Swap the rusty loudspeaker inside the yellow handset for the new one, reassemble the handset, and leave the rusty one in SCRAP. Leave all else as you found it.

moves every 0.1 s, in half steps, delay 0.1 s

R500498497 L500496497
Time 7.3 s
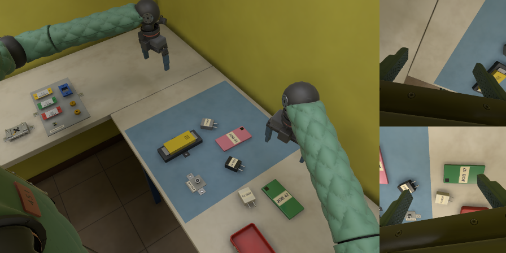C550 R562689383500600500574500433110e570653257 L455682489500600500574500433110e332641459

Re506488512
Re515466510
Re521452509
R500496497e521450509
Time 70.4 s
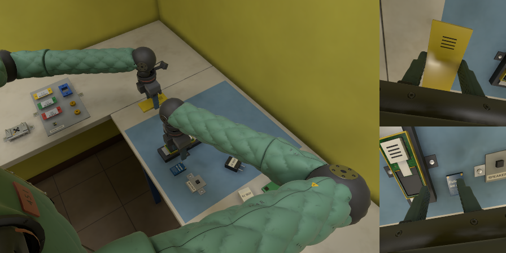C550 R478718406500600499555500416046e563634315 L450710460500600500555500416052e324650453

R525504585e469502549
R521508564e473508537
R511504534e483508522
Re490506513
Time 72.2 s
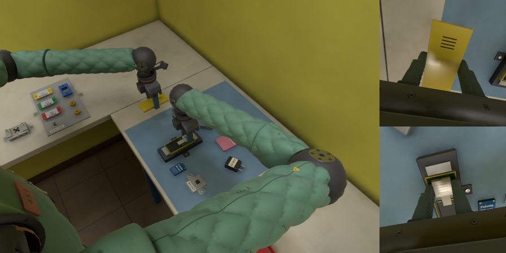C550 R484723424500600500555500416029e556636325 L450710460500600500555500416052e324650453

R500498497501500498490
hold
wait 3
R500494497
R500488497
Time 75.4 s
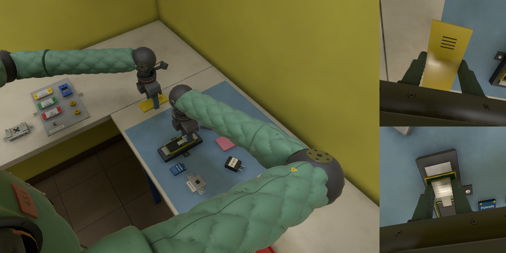C550 R484724424501600500555500416029e555636326 L450710460500600500555500416052e324651453

R500496497
R500494497503500500500
hold
hold
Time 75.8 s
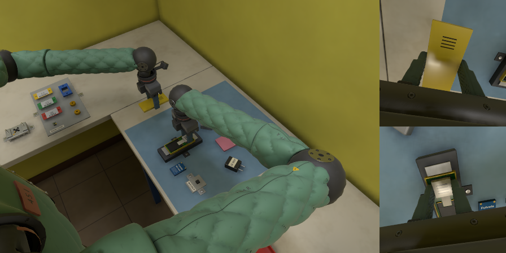C550 R484724424501600500555500416029e556636325 L450711461500600500555500416052e324651453

hold
hold
R500496497500500500519
hold
hold
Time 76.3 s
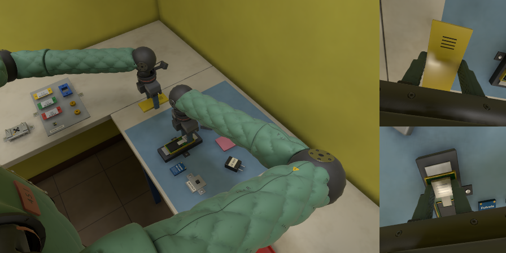C550 R484724424501600500555500416029e556636325 L450710460500600500555500416052e324650453

R500498497
hold
hold
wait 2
R495476483e504488501
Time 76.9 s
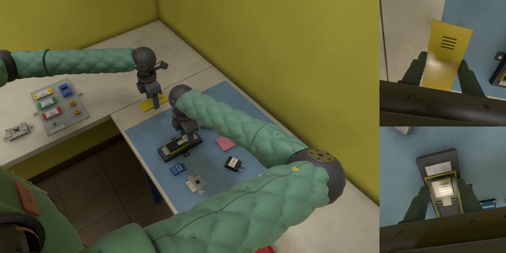C550 R484724424501600500555500416048e556636325 L450710460500600500555500416052e324650453

R492458465e515480491
R482466432e521490473
R471490404e521506460
R470498393e523510454
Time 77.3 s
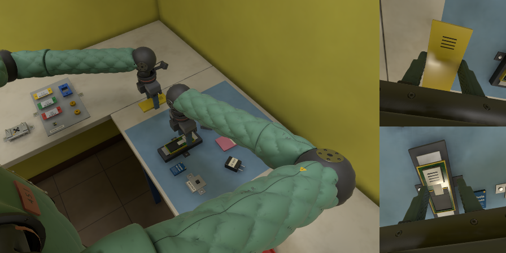C550 R481718417501600501555500416048e559633322 L450710460500600500555500416052e324650453

R469504394e519514456
R474522419
R485536450
R493528477
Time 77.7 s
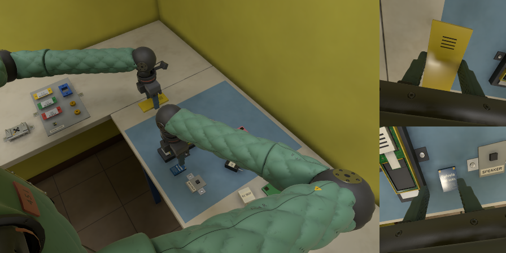C550 R476719398501600501555500416048e564635312 L450710460500600500555500416052e324650453

hold
hold
hold
hold
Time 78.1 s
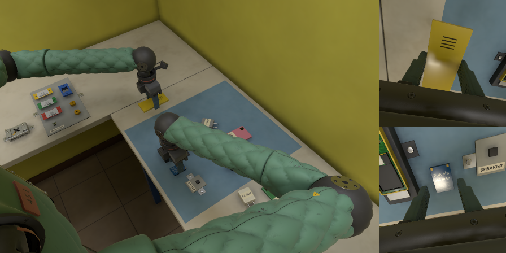C550 R474724394501600500555500416048e564638310 L450710461500600500555500416052e324650453

hold
R504514498
R506530499499500502500
R503530500
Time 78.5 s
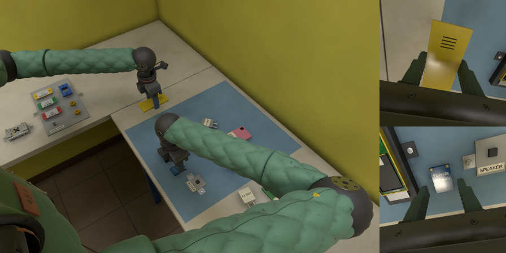C550 R475725394501600500555500416048e563638310 L450710460500600500555500416052e324650453

R501520498
hold
R500500497
hold
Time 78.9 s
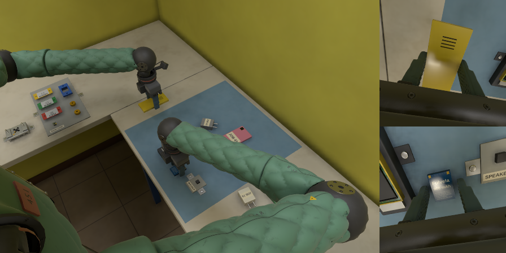C550 R475731394500600500555500416048e562641310 L450710460500600500555500416052e324650453

hold
R500498497500500500483
hold
hold
hold
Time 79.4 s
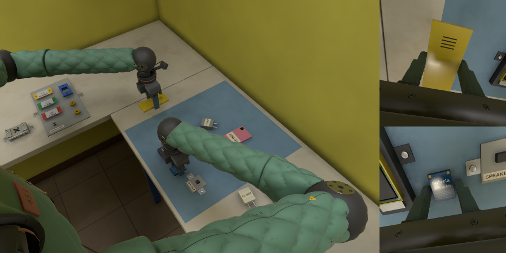C550 R475731394500600500555500416035e562641310 L450710460500600500555500416052e324650453

hold
R501498498501500498495
Re499496507
hold
R500498497
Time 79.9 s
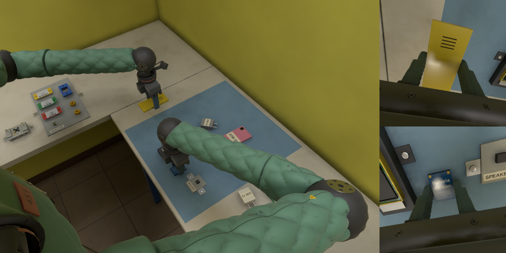C550 R475731394500600500555500416035e563641310 L450710460500600500555500416052e324650453

R500484497
R500460497
R498440509499500502500
R494432533496500502500e493466538
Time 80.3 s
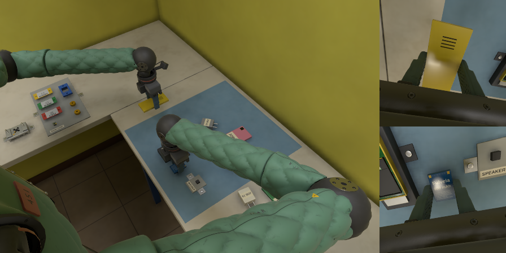C550 R475725394500600500555500416035e563639310 L450710460500600500555500416052e324651453

R489448560493500502500e476472563
R485474584492500501500
R486500583494500501500
R489516563497500500500
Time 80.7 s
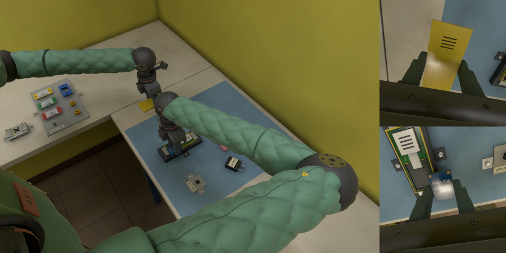C550 R473717409499600494555496417035e559634321 L450710460500600500555500416052e324650453

R495518532
R499506507500500500500
hold
hold
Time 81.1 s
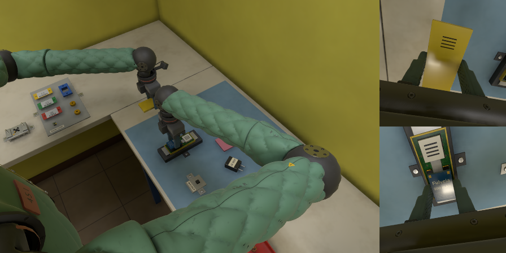C550 R472720416499600493555495417035e554636328 L450710460500600500555500416052e324650453

R498498499
hold
hold
R500498500
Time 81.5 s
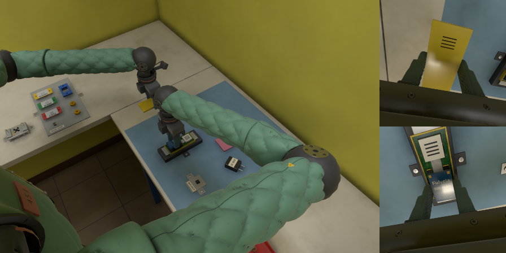C550 R472720416499600493555495417035e554636328 L450710460500600500555500416052e324650453

hold
hold
hold
hold
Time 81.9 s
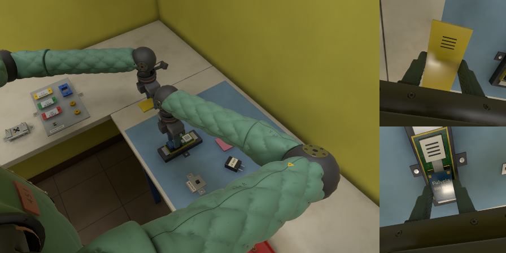C550 R472720416499600493555495417035e554636328 L450710460500600500555500416052e324650453

R500504497
R501510496
R501512496
R500508497
R500504503
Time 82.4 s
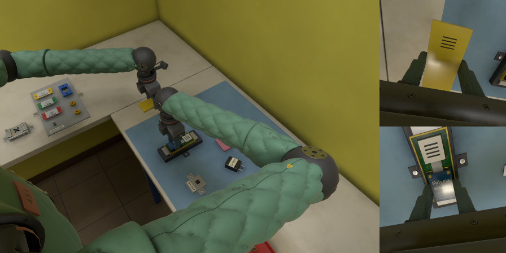C550 R472722416499600493555495417035e554637328 L450710460500600500555500416052e324650453

R501500506
R502502504508500499500e498500503
R502504501515500497500
R500504500512500497500
